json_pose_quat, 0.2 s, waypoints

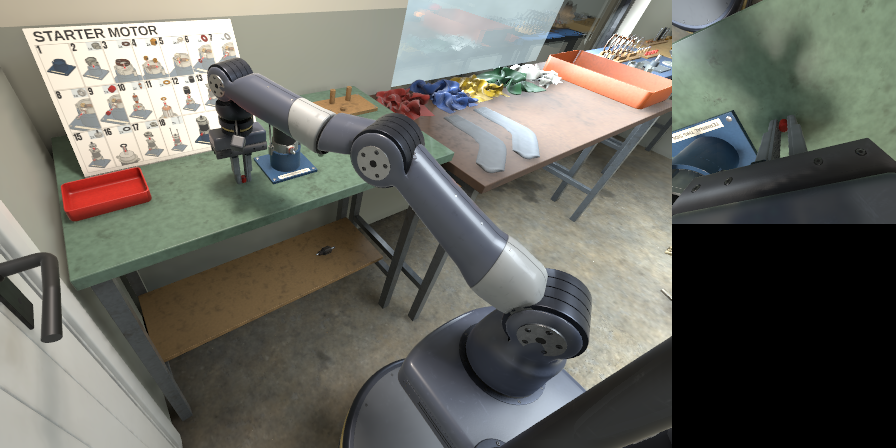R 654 295 866, 0 0 -100, 1 100 0, 13. Base. Camera 2 481 1353, 59 -43 -69, -51 -85 9
{"arm": {"position": [0.654, 0.295, 0.866], "rotation": [0.001, -0.003, -1.000, -0.002], "gripper": 0.013}, "base": [0.000, 0.000, 0.000]}

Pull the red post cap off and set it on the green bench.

{"arm": {"position": [0.654, 0.294, 0.864], "rotation": [0.001, -0.003, -1.000, -0.001], "gripper": 0.008}}
